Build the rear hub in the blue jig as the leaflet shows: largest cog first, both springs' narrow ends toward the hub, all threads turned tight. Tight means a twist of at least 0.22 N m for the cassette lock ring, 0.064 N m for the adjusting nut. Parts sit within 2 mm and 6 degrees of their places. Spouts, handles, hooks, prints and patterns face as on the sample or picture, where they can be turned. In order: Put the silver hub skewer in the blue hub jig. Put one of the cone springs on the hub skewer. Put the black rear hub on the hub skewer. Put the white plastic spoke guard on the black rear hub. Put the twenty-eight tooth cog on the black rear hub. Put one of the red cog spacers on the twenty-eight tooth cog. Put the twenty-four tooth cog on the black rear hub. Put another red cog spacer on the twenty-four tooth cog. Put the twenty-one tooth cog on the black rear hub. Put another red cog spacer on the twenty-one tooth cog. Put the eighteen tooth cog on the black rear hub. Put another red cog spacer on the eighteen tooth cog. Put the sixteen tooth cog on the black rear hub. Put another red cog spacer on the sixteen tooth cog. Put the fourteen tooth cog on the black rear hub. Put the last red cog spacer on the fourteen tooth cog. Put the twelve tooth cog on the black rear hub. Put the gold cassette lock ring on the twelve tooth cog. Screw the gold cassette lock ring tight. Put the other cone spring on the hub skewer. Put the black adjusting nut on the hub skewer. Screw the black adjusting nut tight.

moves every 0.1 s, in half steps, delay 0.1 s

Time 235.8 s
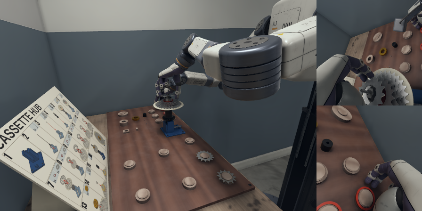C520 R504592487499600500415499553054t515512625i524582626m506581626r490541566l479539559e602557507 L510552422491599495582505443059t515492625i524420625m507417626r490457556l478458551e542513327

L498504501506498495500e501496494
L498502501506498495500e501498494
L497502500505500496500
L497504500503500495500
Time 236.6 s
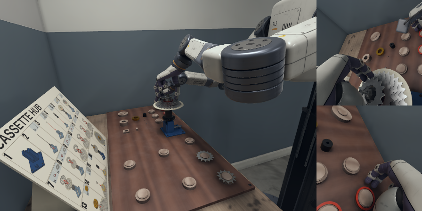C520 R504592487499600500415499553054t515512625i524582626m506581626r490541566l479539559e602557508 L510553423498600500583502445059t515492625i524420625m507417626r490457556l478458551e542514326

L502506499
L502506499
L502506499
hold
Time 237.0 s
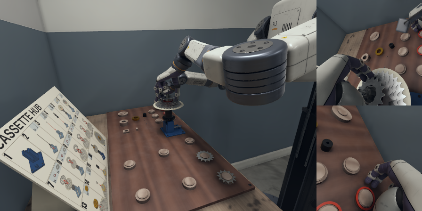C520 R504592487499600500415499553054t515512625i524582626m506581626r490541566l479539559e602557508 L510555423499600502584502445059t515492625i524420625m507417626r490457556l478458551e543515326

Lt501493500i499506500m499508499
hold
hold
hold
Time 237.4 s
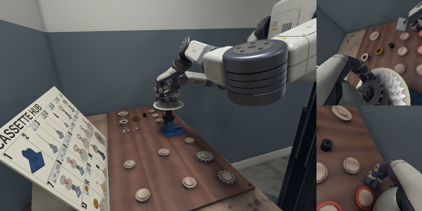C520 R505592487499600500415499553054t515512625i524582626m506581626r490541566l479539559e602557508 L510555423499600502584502445053t515489625i523423626m506419625r490457556l478458551e543515325

L501502502t500494500i500503499m500505499
L500502503500498500500t500495500r500500501l501500501
L500502503500496500500r500501501l501501502
L500502503500496500500t500496500i500502500m501504499r500501502
